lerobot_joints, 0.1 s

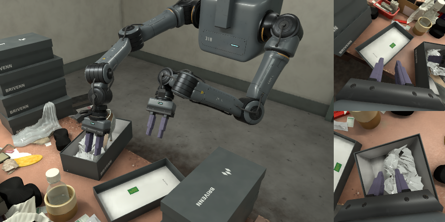R joints 76 12 -87 42 -57 -12 -84, 722 -117 67, 37 13 -92, 32 -95 -1, 32. L joints 33 3 -35 96 -59 -105 -69, 570 56 152, 62 25 -75, 37 -93 0, 33. Torso joints 366. Base. Camera 1142 624 729, -64 -57 -51, -68 74 2
{"right_j1.pos": 76.4, "right_j2.pos": 11.7, "right_j3.pos": -86.5, "right_j4.pos": 41.8, "right_j5.pos": -57.2, "right_j6.pos": -12.2, "right_j7.pos": -84.2, "right_grip.pos": 34, "left_j1.pos": 33.1, "left_j2.pos": 2.8, "left_j3.pos": -34.7, "left_j4.pos": 96.4, "left_j5.pos": -59.1, "left_j6.pos": -105.2, "left_j7.pos": -69.3, "left_grip.pos": 35, "t1.pos": 366.1, "forward.pos": 0.0, "left.pos": 0.0, "turn_left.pos": 0.0}

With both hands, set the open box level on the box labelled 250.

{"right_j1.pos": 76.8, "right_j2.pos": 12.4, "right_j3.pos": -86.2, "right_j4.pos": 43.2, "right_j5.pos": -58.0, "right_j6.pos": -12.6, "right_j7.pos": -83.5, "right_grip.pos": 34, "left_j1.pos": 34.0, "left_j2.pos": 2.6, "left_j3.pos": -35.5, "left_j4.pos": 95.2, "left_j5.pos": -58.9, "left_j6.pos": -104.7, "left_j7.pos": -68.7, "left_grip.pos": 35, "t1.pos": 366.3, "forward.pos": -0.1, "left.pos": 0.1, "turn_left.pos": 0.0}
